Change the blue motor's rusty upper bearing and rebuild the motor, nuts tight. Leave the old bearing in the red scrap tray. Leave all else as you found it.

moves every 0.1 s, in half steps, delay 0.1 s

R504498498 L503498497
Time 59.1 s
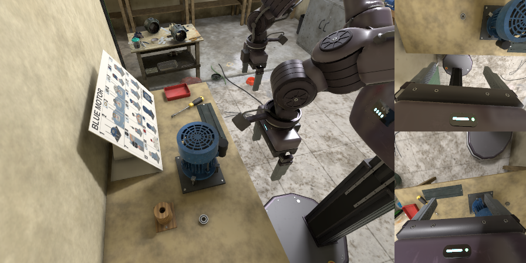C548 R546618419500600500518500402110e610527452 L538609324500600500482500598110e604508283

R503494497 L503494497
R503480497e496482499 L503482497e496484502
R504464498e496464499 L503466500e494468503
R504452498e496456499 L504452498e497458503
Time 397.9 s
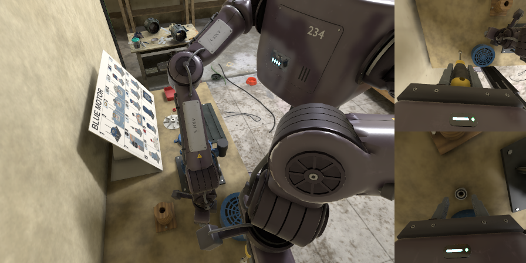C548 R499695317499600501510500599052e489578374 L522612274500600501488499599032e592520261

R502518504e513524501
R503532506e518538504
R503540506e526542502
R503536506e525536499
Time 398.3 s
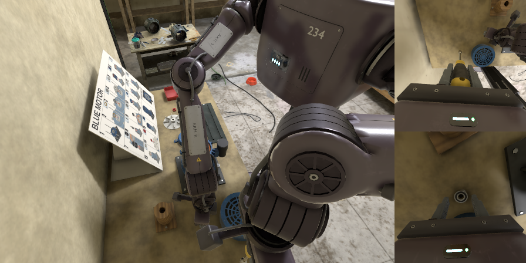C548 R499700317500600501510499599052e491583375 L522612274500600501487499599032e592520261

R503524503e521524498
Re513514498
R500502503
hold
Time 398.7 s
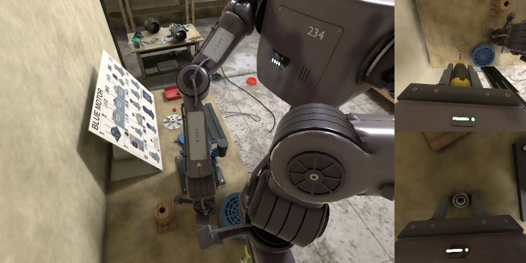C548 R499705317500600501510499599052e494588375 L522612274500600501488499599032e592520261

R502498504500500500460
R502496504500500500460
R500496503500500500460
R500498503500500500460
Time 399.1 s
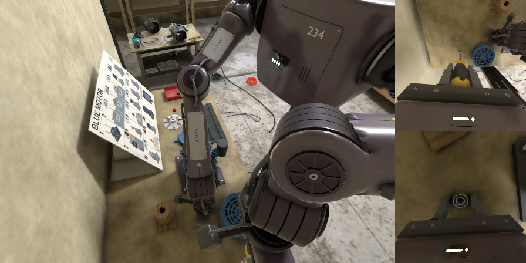C548 R499705317500600501510499599040e494589375 L522612274500600501488499599032e592520261

R500498503499500501465
R502498504
hold
hold
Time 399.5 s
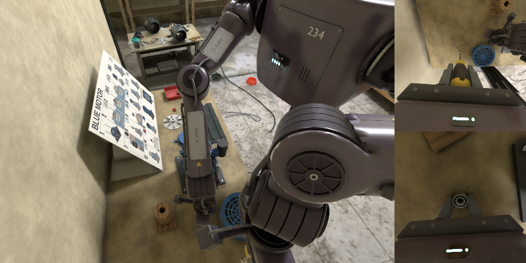C548 R499705317499600500510500599034e494588375 L522612274500600501488499599032e592520261

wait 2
R500488503
R500474503
R499452504499506499500
R493434507501512499500
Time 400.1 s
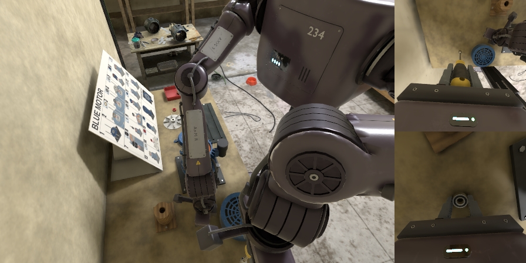C548 R499702317499600500511500599034e492587376 L522612274500600501488499599032e592520261

R483414509501526499500
R479402510500538500500
R473396513500544500500e458452527
R473394513501546499500
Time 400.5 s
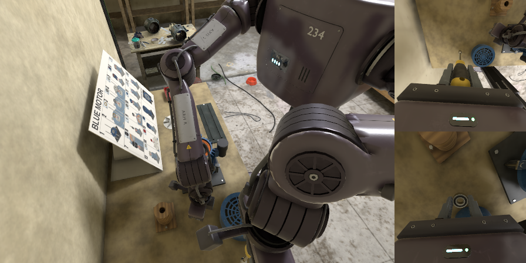C548 R496687318499600500525500597034e483579382 L522612274500600501488499599032e592520261

R472394512501548499500
R472394512500548500500e472438518
R473396513500546500500e476414511
R473398513501546499500e483408509
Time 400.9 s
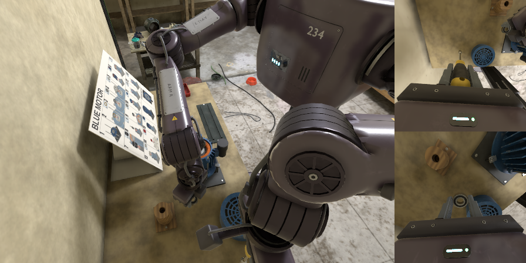C548 R490665320500600500557500582034e475567388 L522612274500600501488499599032e592520261

R478412512501540499500e490418507
R482430510501532499500e496434507
R487450507500522500500e503448500
R492470506500512500500e501470501
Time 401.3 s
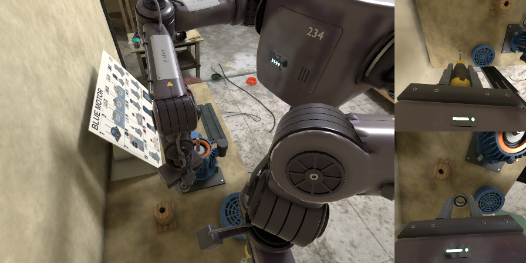C548 R484643322500600500582500558034e472549391 L522612274500600501488499599032e592520261

R497486506500506500500e503488497
hold
hold
hold
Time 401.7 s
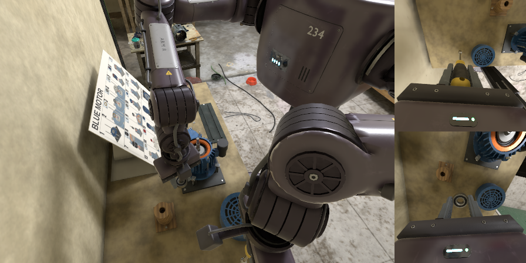C548 R483639323500600501585500553034e472544391 L522612274500600501488499599032e592520261

B497500496
B489499483
B477497466
B466496450
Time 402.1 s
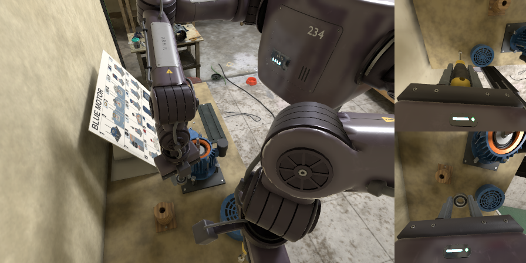C548 R483639327500600501587499550034e474544395 L520612276501600502491498600032e591520262

L508492515 B459496441
R506494511 B457496437
B460496440
B466496449
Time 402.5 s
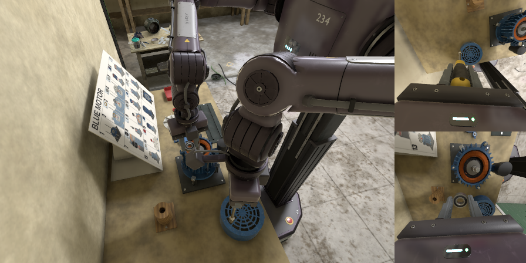C548 R490638359500600500594500533034e490544424 L517611303500600501509499600032e584520272

B475497463
B487499481
hold
hold
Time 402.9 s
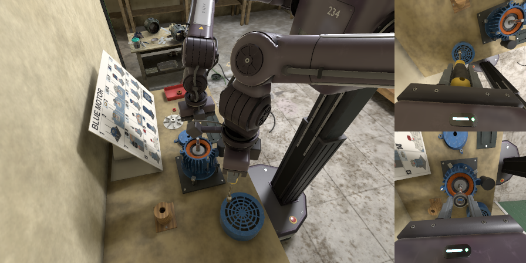C548 R495639373500600500597500525034e505545440 L517611314501600501518499598032e579520280

hold
hold
hold
hold
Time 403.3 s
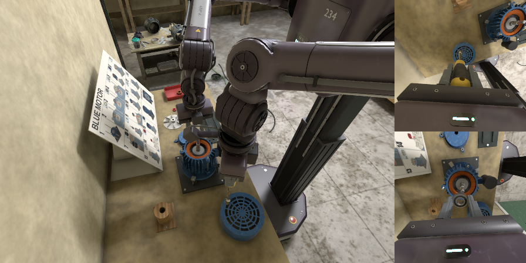C548 R493639371500600501597499525034e504545440 L516612312501600501518498598032e579520280

hold
hold
hold
hold
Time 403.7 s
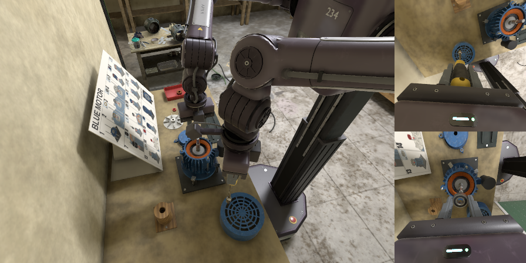C548 R494639372500600501597500525034e504544440 L517612313501600501518499598032e580520280

R503510506e501500493
R506522508e503494489
R506528508e501504490
R503526506499502501500e500510494
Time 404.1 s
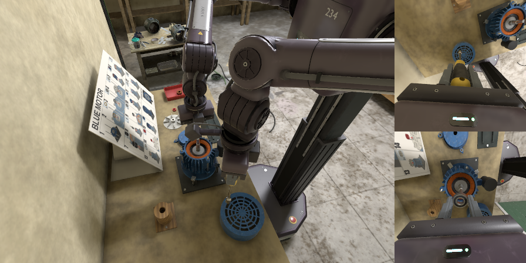C548 R494642372500600501597500525034e504544440 L517612313501600501518499598032e580520280

R502516504e500508497
Re500504497
hold
hold
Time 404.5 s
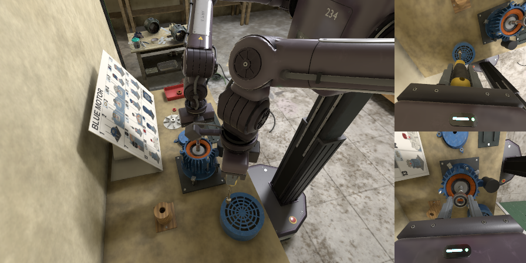C548 R494645373500600500597500524034e504545439 L516612313501600501518499598032e580520280

hold
hold
R503506503
R504516501
R504530501500498500500
